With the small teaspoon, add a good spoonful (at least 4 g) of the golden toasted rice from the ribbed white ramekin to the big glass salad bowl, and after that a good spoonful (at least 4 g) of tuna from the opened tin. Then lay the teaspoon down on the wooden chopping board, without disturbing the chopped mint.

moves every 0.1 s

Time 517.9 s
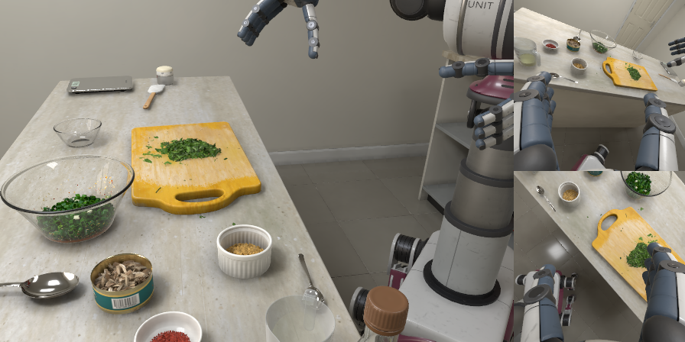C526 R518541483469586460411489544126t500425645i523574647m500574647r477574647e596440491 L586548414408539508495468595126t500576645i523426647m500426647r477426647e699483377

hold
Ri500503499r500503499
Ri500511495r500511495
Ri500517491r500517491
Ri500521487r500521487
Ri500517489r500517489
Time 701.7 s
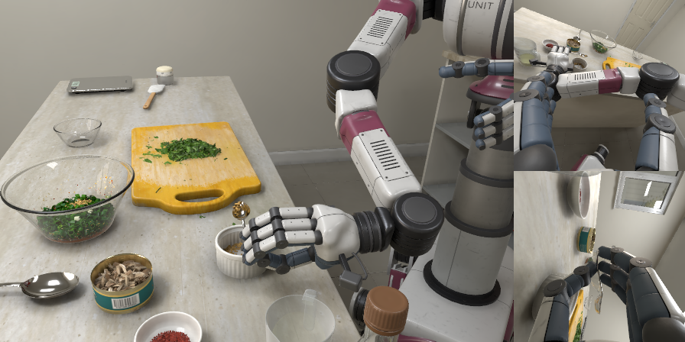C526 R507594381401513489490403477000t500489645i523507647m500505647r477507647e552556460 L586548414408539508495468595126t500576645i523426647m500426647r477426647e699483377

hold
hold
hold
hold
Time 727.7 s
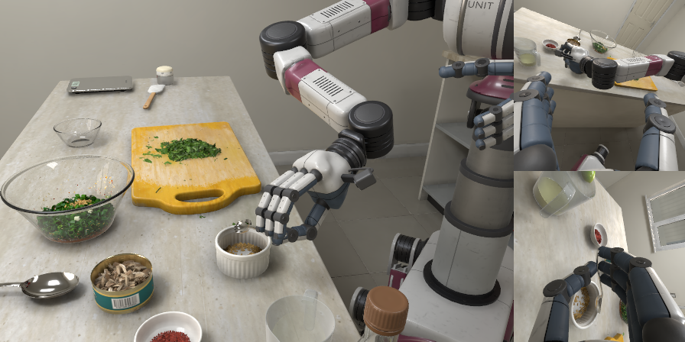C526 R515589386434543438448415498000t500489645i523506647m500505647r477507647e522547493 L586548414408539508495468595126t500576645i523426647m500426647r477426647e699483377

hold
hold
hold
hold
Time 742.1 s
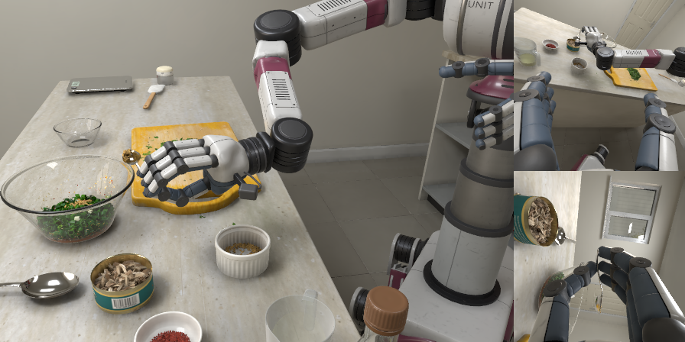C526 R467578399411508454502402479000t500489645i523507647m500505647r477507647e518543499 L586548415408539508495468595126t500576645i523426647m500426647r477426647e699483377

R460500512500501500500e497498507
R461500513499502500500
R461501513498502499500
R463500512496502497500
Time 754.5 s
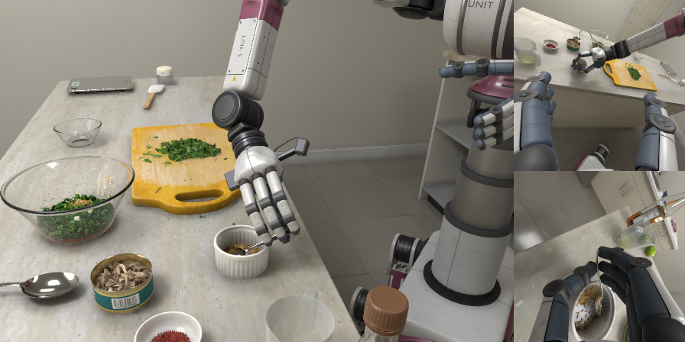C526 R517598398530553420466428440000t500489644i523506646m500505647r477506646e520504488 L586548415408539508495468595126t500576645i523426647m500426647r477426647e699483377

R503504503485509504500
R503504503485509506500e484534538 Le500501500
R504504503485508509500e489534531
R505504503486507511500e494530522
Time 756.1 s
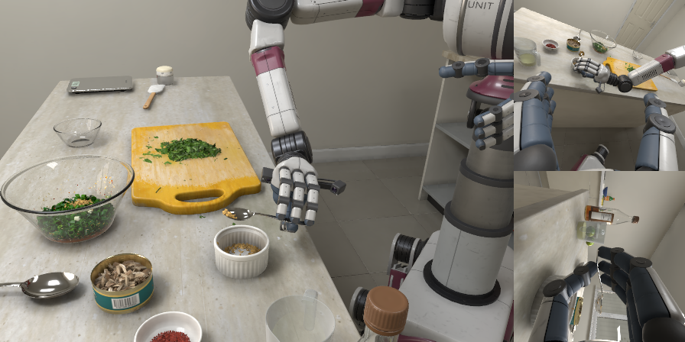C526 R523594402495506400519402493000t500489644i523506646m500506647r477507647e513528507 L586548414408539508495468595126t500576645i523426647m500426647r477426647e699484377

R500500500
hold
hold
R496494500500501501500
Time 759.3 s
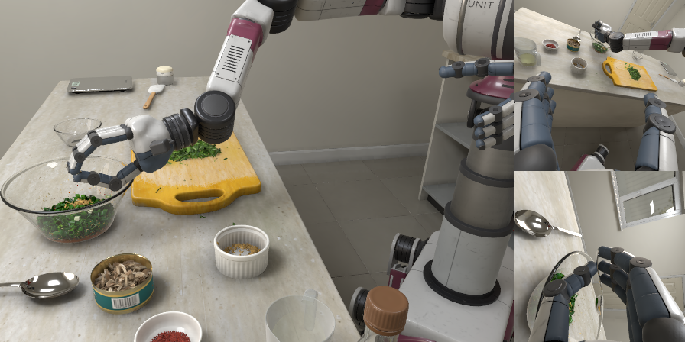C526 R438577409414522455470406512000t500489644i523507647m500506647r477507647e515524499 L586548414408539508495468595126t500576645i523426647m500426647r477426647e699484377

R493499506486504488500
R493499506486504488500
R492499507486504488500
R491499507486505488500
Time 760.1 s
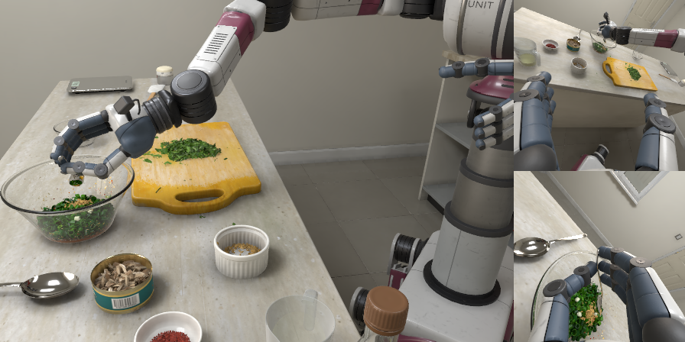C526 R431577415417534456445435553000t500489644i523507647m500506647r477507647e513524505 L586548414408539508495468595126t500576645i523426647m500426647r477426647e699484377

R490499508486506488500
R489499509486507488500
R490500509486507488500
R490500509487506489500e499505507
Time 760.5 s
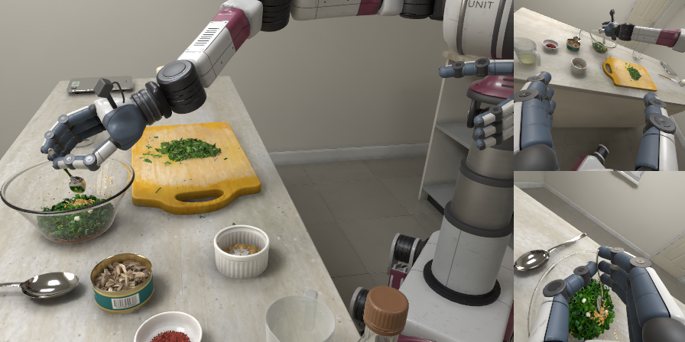C526 R426577419419539456442458570000t500489644i523507647m500506647r477507647e513525507 L586548414408539508495468595126t500576645i523426647m500426647r477426647e699484377

R490500508487506489500
R489499509486507488500
R490499508486506488500
R492499507489505491500
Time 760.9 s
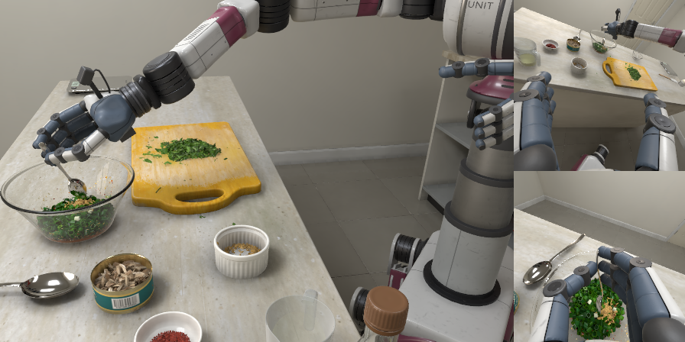C526 R422576422422544455444483581000t500489644i523507647m500506647r477507647e513526509 L586548414408539508495468595126t500576645i523426647m500426647r477426647e699484377

R494500506492504493500
hold
R499500501498501499500
hold
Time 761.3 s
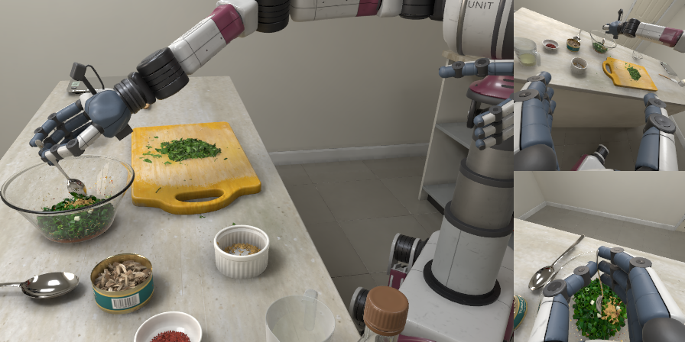C526 R421576424423545454446493584000t500489644i523507647m500506647r477507647e512526510 L586548414408539508495468595126t500576645i523426647m500426647r477426647e699484377

R500500500500500500500
hold
hold
hold
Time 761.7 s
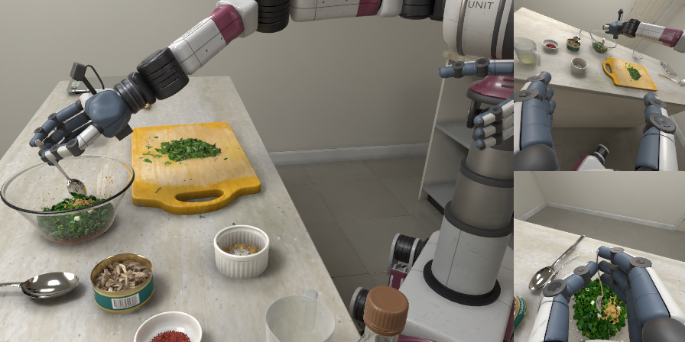C526 R421577424423545454446493584000t500489644i523507647m500506647r477507647e512526510 L586548414408539508495468595126t500576645i523426647m500426647r477426647e699484377

hold
hold
hold
hold
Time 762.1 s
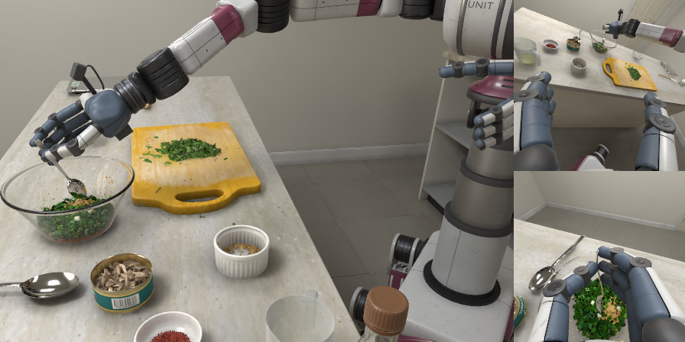C526 R421576424423545454446493584000t500489644i523507647m500506647r477507647e512526510 L586548414408539508495468595126t500576645i523426647m500426647r477426647e699484377

hold
hold
hold
hold
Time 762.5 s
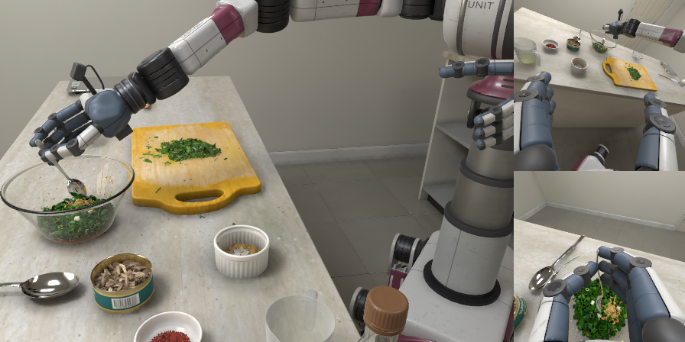C526 R421576424423545454446493584000t500489644i523507647m500506647r477507647e512526510 L586548414408539508495468595126t500576645i523426647m500426647r477426647e699484377

hold
hold
hold
hold
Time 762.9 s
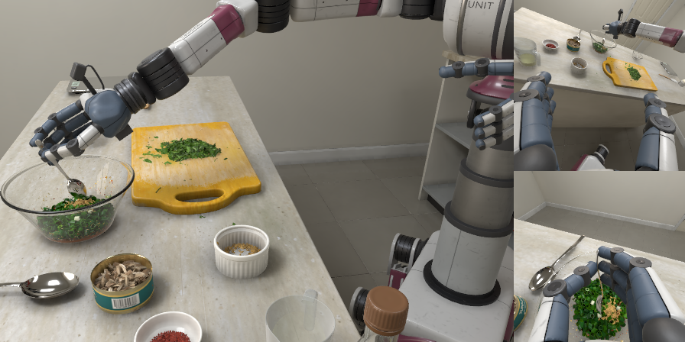C526 R421576424423545454446493584000t500489644i523507647m500506647r477507647e512526510 L586548414408539508495468595126t500576645i523426647m500426647r477426647e699484377

hold
L500501500
R500499500 L500503500
Re499502502 L500505500e500506500
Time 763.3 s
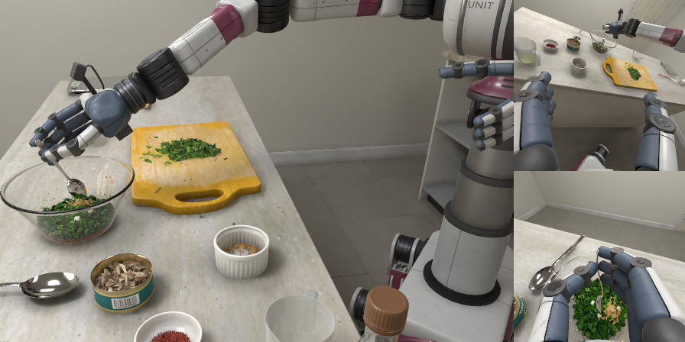C526 R421576424423545454446493584000t500489644i523507647m500506647r477507647e512526510 L586548415408539508495468595126t500576645i523426647m500426647r477426647e699484377

L500507500e501509500
Re498505504 L500510500e501512499
R500498500e498505504 L500512500e500514498
Re498507505 L500515500e500516498
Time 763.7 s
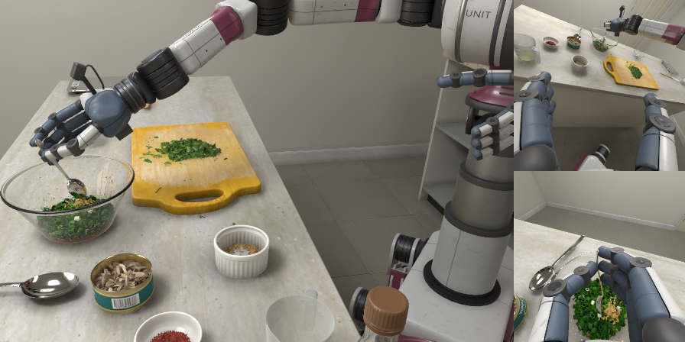C526 R421576424423545455446493584000t500489644i523507647m500506647r477507647e512528511 L586553415408539508495468595126t500576645i523426647m500426647r477426647e699489377

Re497508505 L500516499e500518497
R500499500e497509506 L500518499e500520497
Re497510506 L500519500e499521496
Re496511506 L500521500e498523495
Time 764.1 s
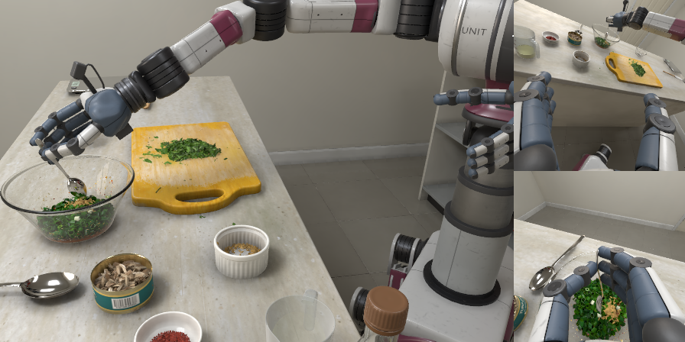C526 R421576424423546455446493584000t500489644i523507647m500506647r477507647e511532514 L586559414408539508495468595126t500576645i523426647m500426647r477426647e698497375

Re496511506 L500522500e498523494
Re495512506 L500524500501500499500e497524493
Re495513506 L499523499e496524493
R500499500e495514507 L499523499e496524492
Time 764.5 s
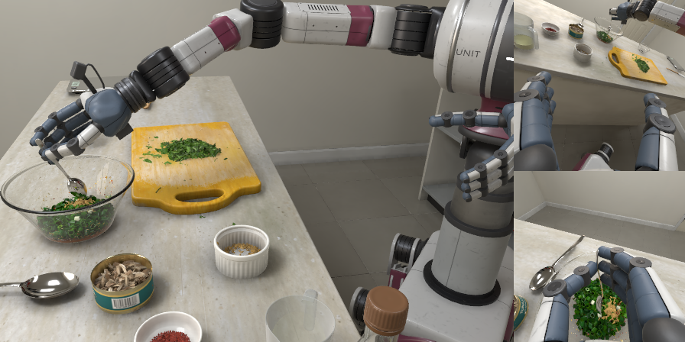C526 R421576424423546455446493584000t500489644i523507647m500506647r477507647e509537516 L586570414409540508494467594126t500576645i523426647m500426647r477426647e697507372

Re494515507 L500523500e495525491
Re494517506 L500524500501500500500e494526490
Re494517506 L498529497502500499500e492528488
Re494517505 L497534496503500498500e491531486
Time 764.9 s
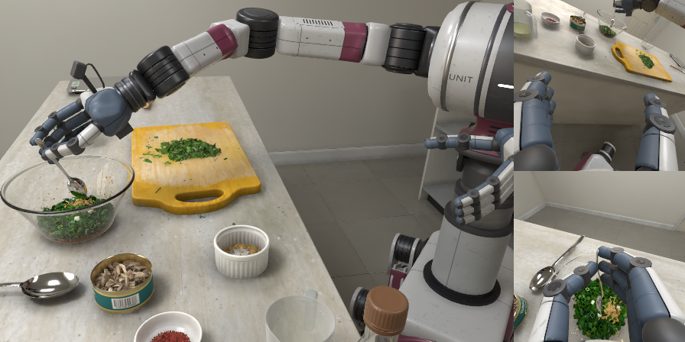C526 R421576424423546455446493584000t500489644i523507647m500506647r477507647e506544519 L585581414409540509494466594126t500576645i523426647m500426647r477426647e695519368

Re494517504 L496535495504500497500e490531486
R499500500e495515503 L497532496504500497500e491529487
R500501500e495513503 L497529496504500497500e492526488
R500501500e496512502 L498526497504500498500e493523489
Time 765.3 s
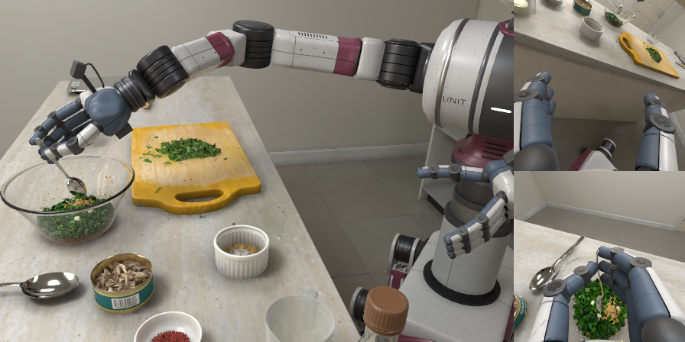C526 R421576424423545454446493584000t500489644i523507647m500506647r477507647e504550520 L584595412411543511492461592126t500576645i523426647m500426647r477426647e691531362

Re497511501 L498523497503500498500e494520491
R500501500e498508501 L499518498502500498500e495516493
Re498506500 L500513500502500499500e496512495
R499503499 L500509499e497507497
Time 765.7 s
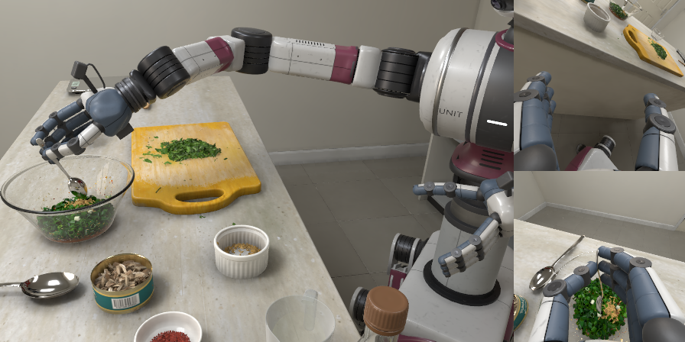C526 R421576424423545454446493584000t500489644i523507647m500506647r477507647e503554521 L584603411412545513491458590126t500576645i523426647m500426647r477426647e689538359

Le499503499
R500501500
hold
hold
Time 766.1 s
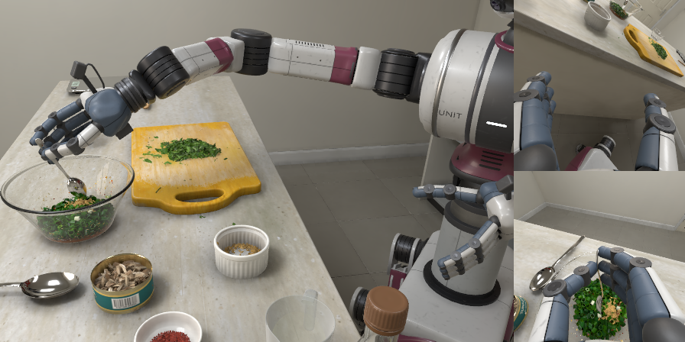C526 R421576424423545454446493584000t500489644i523507647m500506647r477507647e503554521 L584603411411545513492458590126t500576645i523426647m500426647r477426647e688539359

hold
R504492495502498501500
R510481490504496503500
R515472483507494504500 L500500500
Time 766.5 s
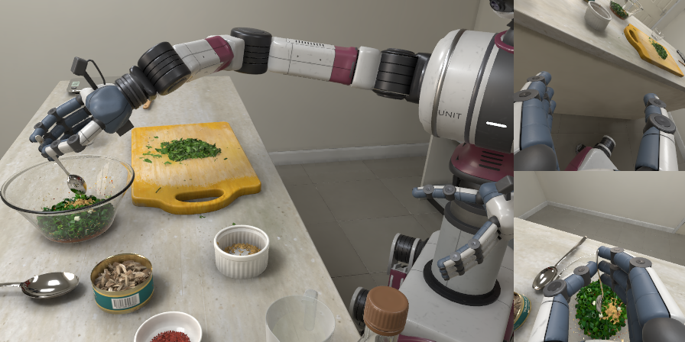C526 R422574423424545454445491583000t500489644i523507647m500506647r477507647e503553520 L583604411412545513492457590126t500576645i523426647m500426647r477426647e688539359

R518467479508492505500
R521468475510491507500
R525475472511490508500
R527486469512489508500
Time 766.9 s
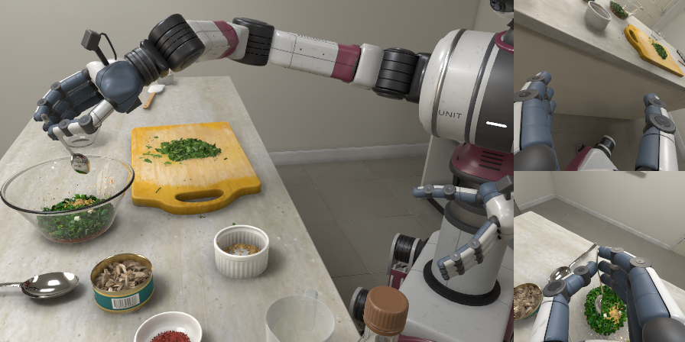C526 R432560412426545450436473572000t500489644i523507647m500506647r477507647e503546514 L583604411412545513492457590126t500576645i523426647m500426647r477426647e688539359

R526496469512488508500
R526503469512488508500
R527507469512488508500
R527509468512489508500
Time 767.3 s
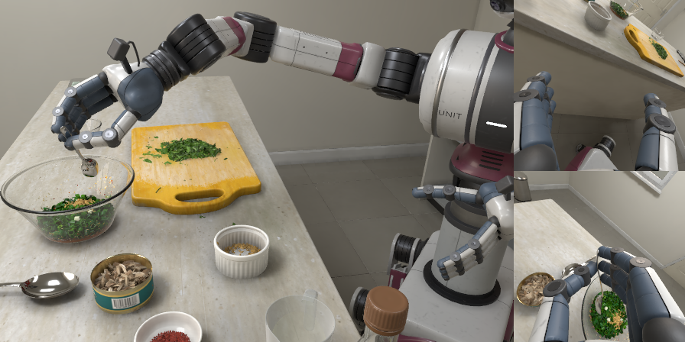C526 R443560399429545446429454554000t500489644i523507647m500506647r477507647e504543507 L583604411412545513491457590126t500576645i523426647m500426647r477426647e688539359

R527510469511489508500e501500479
R527511469512488508500e502499479
R527512469512488508500e503497478
R527514469512488509500
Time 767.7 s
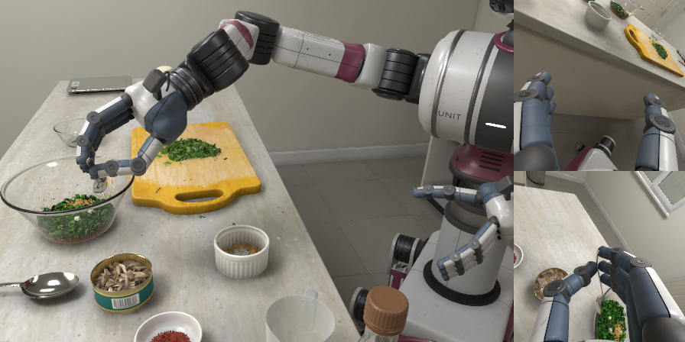C526 R454564385433547442429437532000t500489644i523507647m500506647r477507647e505542498 L583604411412545513491457590126t500576645i523426647m500426647r477426647e688539359

R526518470511489508500
R523521473510490507500
R522523475509491506500
R520524477509491506500
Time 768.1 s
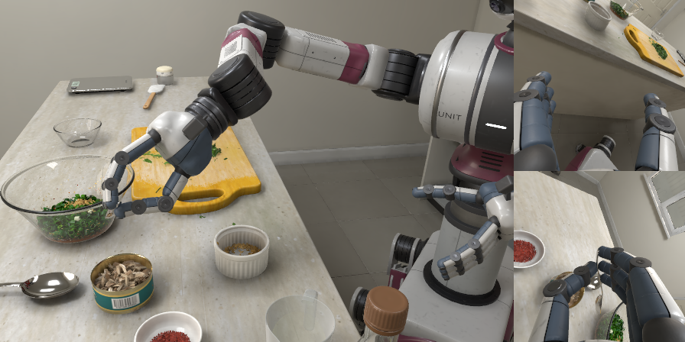C526 R465573373437548440433426511000t500489644i523507647m500506647r477507647e507542488 L583604411412545513491457590126t500576645i523426647m500426647r477426647e688539359

R519524478509492506500
R514526484507494505500
R509526490504496503500
R504522496e499512495
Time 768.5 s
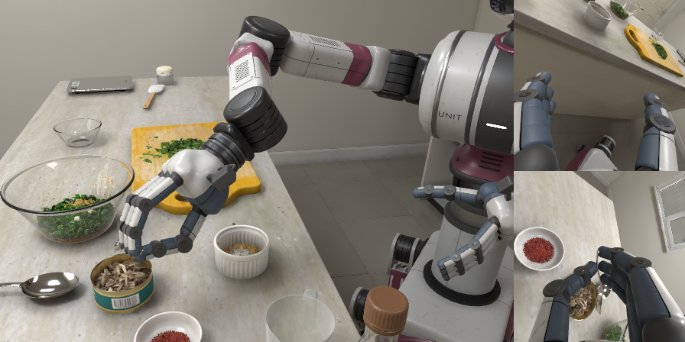C526 R471584366439550439438421498000t500489644i523507647m500506647r477507647e509544481 L583604411412545513491457590126t500576645i523426647m500426647r477426647e688539359

R501516499
R500509500
Rt500505499i500495498m500497499r500496499
hold
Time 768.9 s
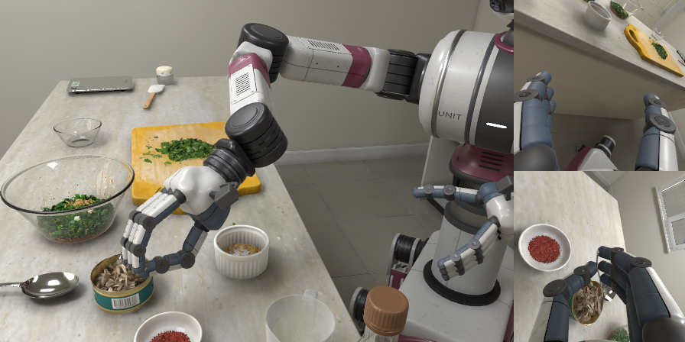C526 R471588366439550439438421497000t500489645i523506647m500505647r477507647e508546480 L583604411412545513491457590126t500576645i523426647m500426647r477426647e688539359

hold
R500501500502498497500
R501504501505495493500
R502506501507493489500
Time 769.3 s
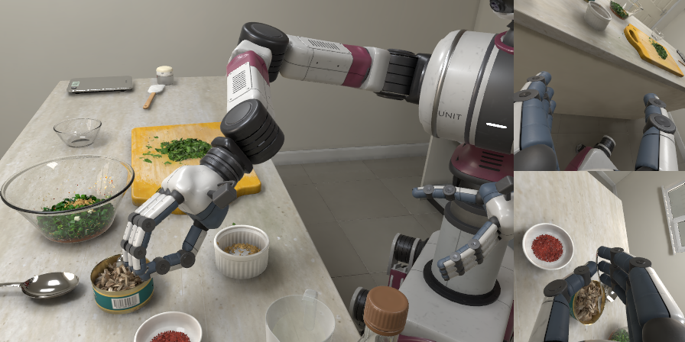C526 R472589366443555439435424493000t500489645i523506647m500505647r477507647e509546481 L583604411412545513491457590126t500576645i523426647m500426647r477426647e688539359

R503507502508492486500
R504507502509491485500
R502507501509491485500
R497509499508492488500
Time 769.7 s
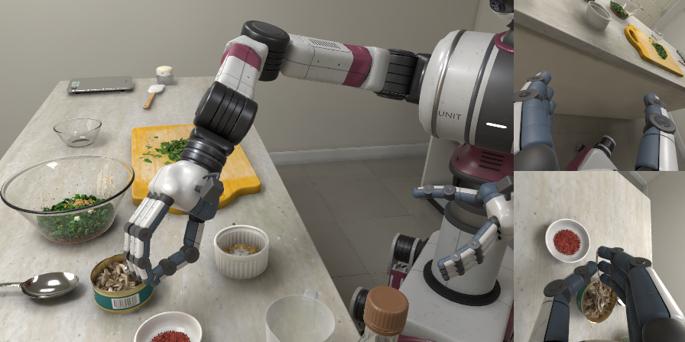C526 R473592367464572441423441476000t500489645i523506647m500505647r477507647e509545479 L583604411412545513491457590126t500576645i523426647m500426647r477426647e688539359

R491511498507494492500
R483509496505497498500
R477507494504500502500
R481505495502501504500
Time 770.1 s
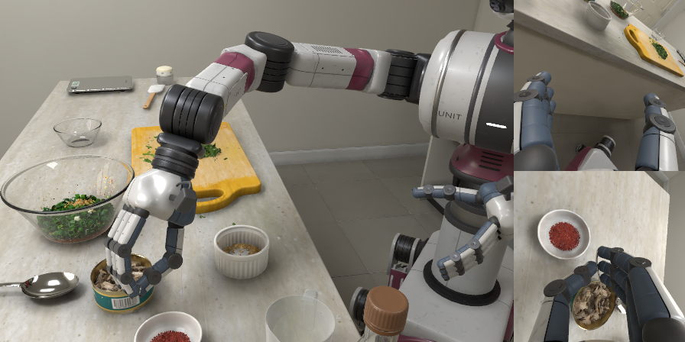C526 R467596365471578445421448467000t500489645i523506647m500505647r477507647e512549472 L583604411412545513491457590126t500576645i523426647m500426647r477426647e688539359

R488503496501502504500
R494501499499503505500
R499501500497504507500
R501502501494505511500
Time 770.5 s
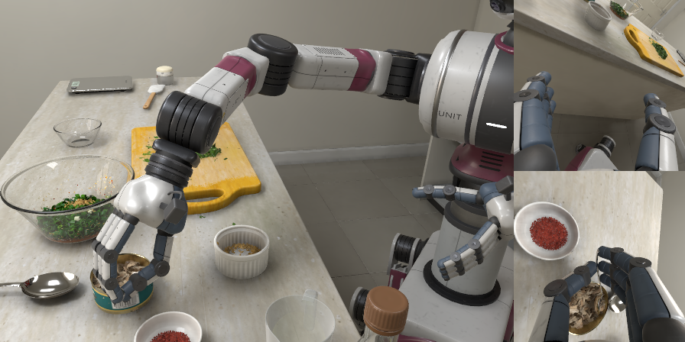C526 R464597364464576446423443470000t500489645i523506647m500505647r477506647e512549471 L583604411412545513491457590126t500576645i523426647m500426647r477426647e688539359

R503503500492507515500
R503504500492508516500e497497509
R504503500492507516500
R503503500493507516500
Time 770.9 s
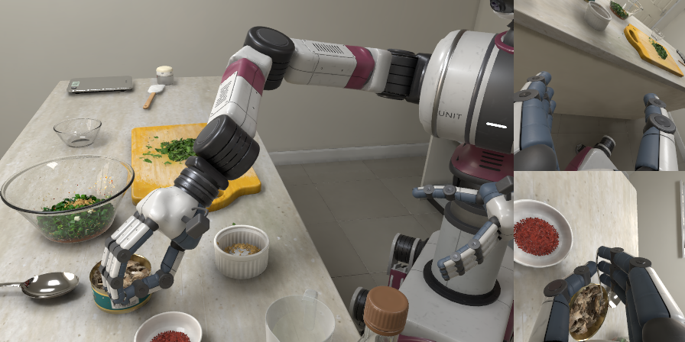C526 R464598364442559443437424486000t500489645i523506647m500505647r477506647e511548474 L583604411412545513492457590126t500576645i523426647m500426647r477426647e688539359

R503501499494507517500
R504499499495507518500
R504498499496507519500
R506496499498506519500
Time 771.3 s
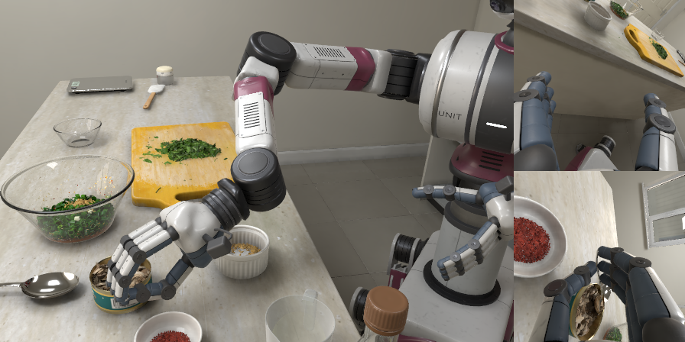C526 R465597364426540446454411496000t500489645i523506647m500505647r477506647e512550471 L583604411412545513491457590126t500576645i523426647m500426647r477426647e688539359

R508495498502505519500
R508493498506503519500
R507494499508502518500
R505495500510502516500e507502488
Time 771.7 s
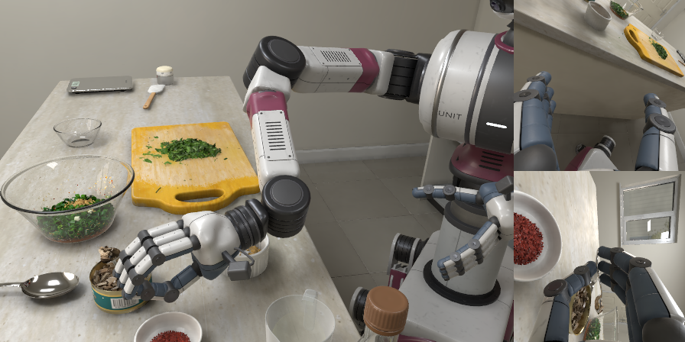C526 R468595364414518452483402493000t500489645i523506647m500505647r477506647e515551464 L583604411412545513491457590126t500576645i523426647m500426647r477426647e688539359

R504496500511501515500
R503497499510500513500
R503497499508500510500t500506497i500496498m500499499
R502498500
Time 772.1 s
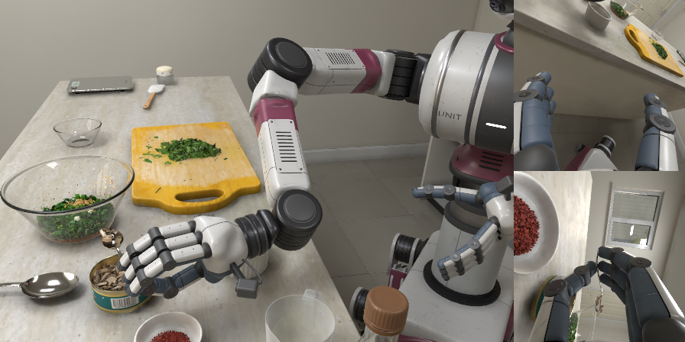C526 R470593364412508454502402479000t500489645i523506647m500505647r477506647e518551461 L583604411412545513491457590126t500576645i523426647m500426647r477426647e688539359

hold
R500500501501500500500
R500500500
hold
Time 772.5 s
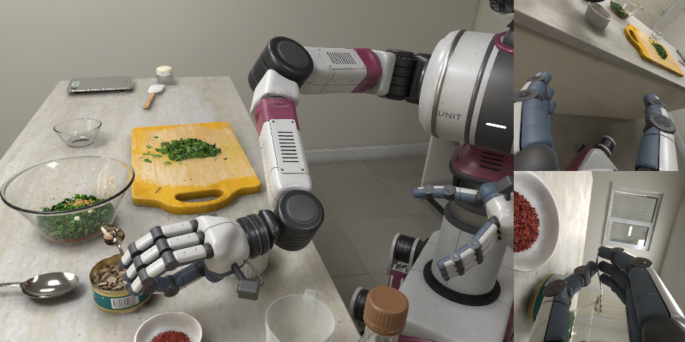C526 R470593364411508454503403477000t500489645i523507647m500506647r477506647e518550461 L583604411412545513492457590126t500576645i523426647m500426647r477426647e688539359

hold
hold
R498495502
R496488505500501500500
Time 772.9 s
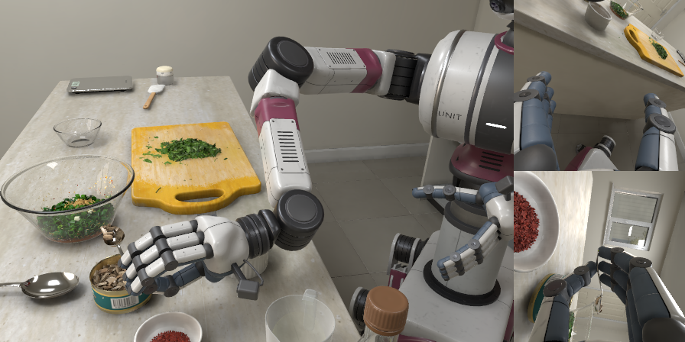C526 R470592364411508454503403477000t500489645i523507647m500506647r477506647e518550461 L583604411412545513491457590126t500576645i523426647m500426647r477426647e688539359

R494482508
R493478509500502501500
R490477512500502501500
R487479515500503501500
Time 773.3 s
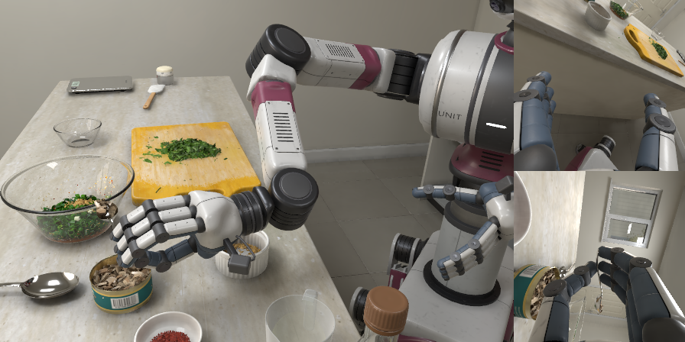C526 R467583368410507456503403477000t500489645i523507647m500506647r477506647e516545465 L583604411412545513492457590126t500576645i523426647m500426647r477426647e688539359

R484482519500503501500
R482485521500503501500
R480491524500504501500e491497519
R478495526500505501500e491500519
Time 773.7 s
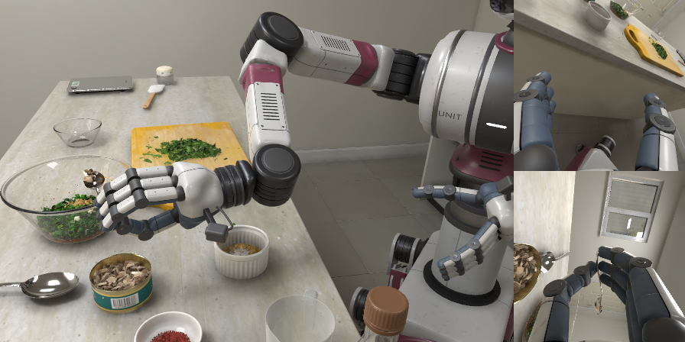C526 R459577377408506461503403477000t500489645i523507647m500506647r477506647e513541473 L583604411412545513492457590126t500576645i523426647m500426647r477426647e688539359

R478499527500505501500
R478499527500504502500
R478500527500504502500
R477500527500505501500
